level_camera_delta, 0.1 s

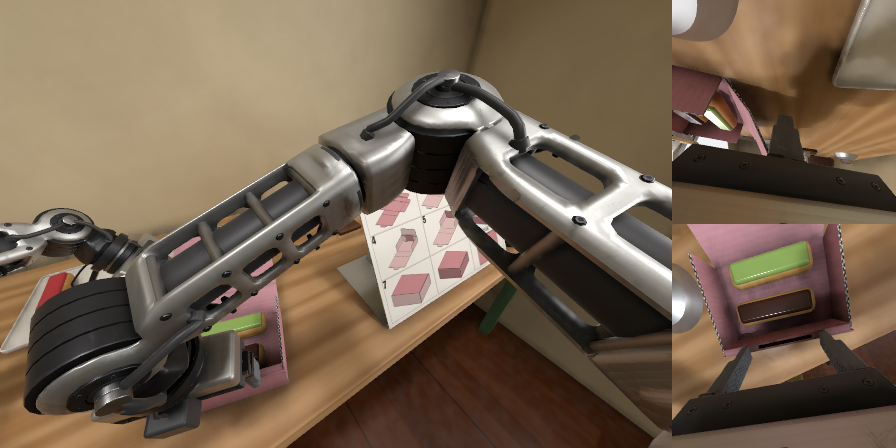R -161 346 126, -6 97 22, 96 0 28, 94. L -298 369 324, 62 77 18, -28 0 96, 0. Base. Camera 414, 0 56 83, 100 0 0

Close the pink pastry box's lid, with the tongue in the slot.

R501507499500500500501 L504477486500500500501 B500500500
